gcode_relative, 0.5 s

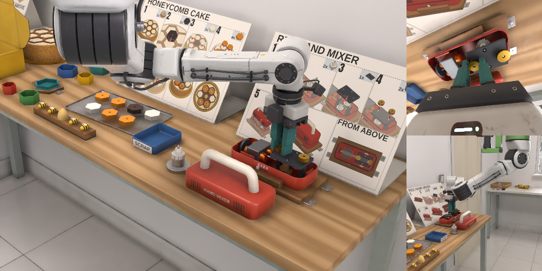R 817 -43 86, 0 0 -100, -17 -99 0, 24. Base. Camera -162 -635 722, 67 57 -48, 66 -75 3

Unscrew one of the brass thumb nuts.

G91 G1 X0.0 Y0.0 Z0.0 A0.0 B0.0 C58.5 S0.0
